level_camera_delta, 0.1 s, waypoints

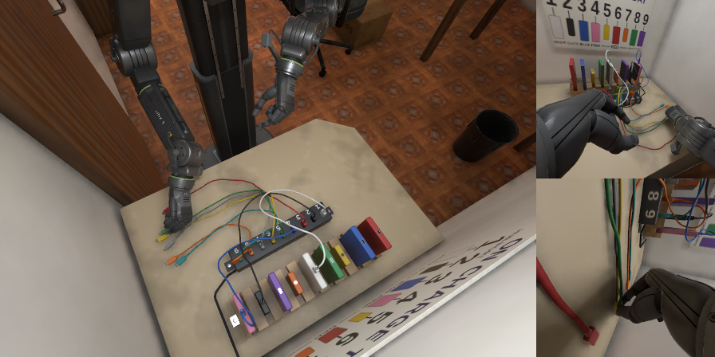R -254 740 207, -66 61 -45, 56 -1 -83, 0, tips 12 34 104, 14 51 107, 5 38 53, -8 36 48, -18 36 43. L -16 555 420, -70 66 -25, -42 -10 90, 10, tips 13 -23 104, 13 -56 105, 5 -36 62, -8 -34 55, -18 -33 50. Base. Camera 759, 1 90 43, 100 -1 0

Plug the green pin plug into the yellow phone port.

R500492501500501499500t502515494i503482493m500500500r500499501l500500500 L500500500500500500501t500500500i499500500m501501500r500500500l500500499 B500500500
